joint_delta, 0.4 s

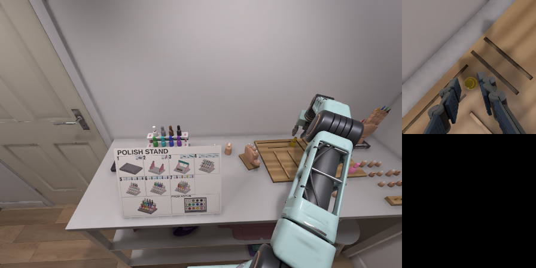R joints 37 66 6 43 -3 47 -5, 689 -451 116, 36 -19 -91, -49 -87 -1, 31. Torso joints 417. Base. Head -2 40. Camera 5 132 713, 76 -3 -65, -3 -100 0

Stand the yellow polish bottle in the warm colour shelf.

R496524495505500471507479 B500500500
